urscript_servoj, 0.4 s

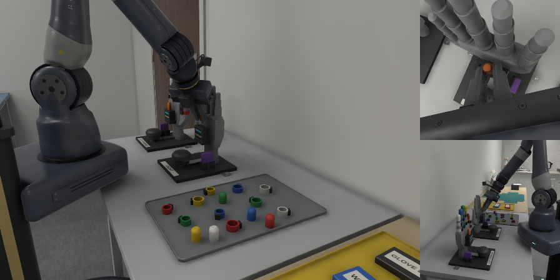R joints 60 18 122 57 37 -110, 325 -234 163, 57 3 -82, 6 -100 0, 12. Torso joints 472. Base. Camera -424 -663 362, 84 45 -30, 47 -88 0
servoj([1.0513, 0.3153, 2.1287, 1.0006, 0.6537, -1.9137])
rq_move(228)
set_torso([0.472])
set_base([0.000, 0.000, 0.0000])

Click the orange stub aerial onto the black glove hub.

servoj([1.0361, 0.3419, 2.1342, 1.0275, 0.6288, -1.9375])
rq_move(255)
set_base([0.000, 0.000, -0.0002])
